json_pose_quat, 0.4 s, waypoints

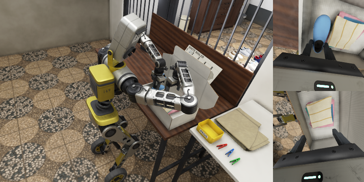R 363 -193 995, 0 7 -100, 100 3 0, 90. L 356 -21 904, 0 0 -100, 2 -100 0, 38. Base. Camera -396 -924 1824, 41 64 -64, 87 -48 8
{"right": {"position": [0.363, -0.193, 0.995], "rotation": [0.026, -0.695, -0.718, -0.024], "gripper": 0.090}, "left": {"position": [0.356, -0.021, 0.904], "rotation": [0.001, -1.000, -0.009, 0.001], "gripper": 0.038}, "base": [0.000, 0.000, 0.000]}

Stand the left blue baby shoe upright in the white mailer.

{"right": {"position": [0.363, -0.193, 0.996]}, "left": {"position": [0.356, -0.021, 0.874], "gripper": 0.036}}
